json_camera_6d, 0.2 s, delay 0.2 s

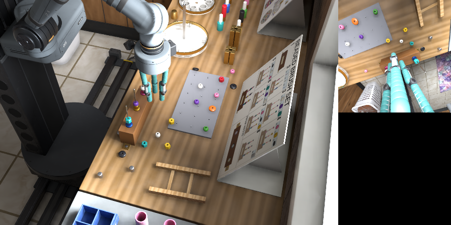R -43 -56 1292, 2 62 79, 9 78 -62, 28. Base. Camera 1122, -2 -62 -78
{"arm": {"position": [-0.043, -0.056, 1.292], "rotation": [0.996, -0.079, 0.039, 0.086, 0.782, -0.618], "gripper": 0.028}, "base": [0.000, 0.000, 0.000]}

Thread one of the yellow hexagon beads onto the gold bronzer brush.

{"arm": {"position": [-0.017, -0.034, 1.315], "rotation": [0.976, 0.159, -0.152, -0.219, 0.768, -0.601], "gripper": 0.028}, "base": [0.000, 0.000, 0.000]}
